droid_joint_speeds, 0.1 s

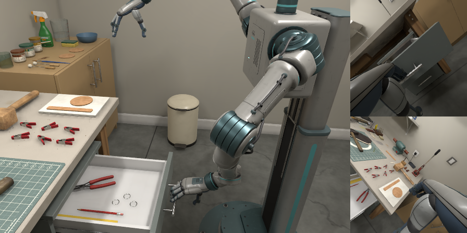R joints 152 42 41 103 -58 -62 60, 576 -166 564, 0 0 -100, 100 10 0, 93, tips 15 -10 122, 21 103 119, 4 105 123, -13 105 119, -28 101 98. L joints 59 36 37 100 -55 82 -64, 362 149 11, 28 -4 -96, -95 14 -29, 77, tips 15 -3 122, 21 -96 121, 4 -93 123, -13 -93 119, -28 -93 103. Torso joints 728. Camera 420 909 798, -2 -87 -49, -100 2 1

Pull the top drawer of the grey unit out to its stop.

[-0.02, 0.00, 0.00, -0.02, 0.00, 0.01, -0.02, 0.00, 0.000, 0.000, 0.000, 0.000, 0.000, 0.000, 0.000, 0.000, 0.000, 0.000, 0.000, 0.000, 0.000, 0.000, 0.000, -0.21, 0.06, -0.24, 0.20, -0.45, 0.49, -0.10, 0.34, 0.000, 0.000, 0.000, 0.000, 0.000, 0.000, 0.000, 0.000, 0.000, 0.000, 0.000, 0.000, 0.000, 0.000, 0.000, 0.000]
